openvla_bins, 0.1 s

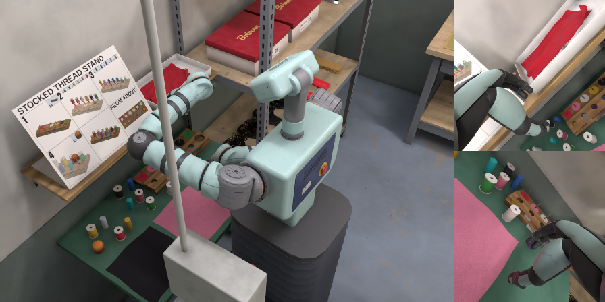R -83 112 1903, 3 71 71, -82 -38 42, 54, tips 12 6 104, 17 72 105, 3 73 105. L -174 -155 1676, -9 64 76, 80 50 -33, 53, tips 12 -7 104, 18 -73 105, 3 -72 105. Base. Camera 1544, -2 -71 -71

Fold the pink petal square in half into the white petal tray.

127 133 129 127 129 128 169 128 128 128 128 128 128 128 128 128 128 129 128 128 128 128 170 128 128 128 128 128 128 128 128 128 128 128 128
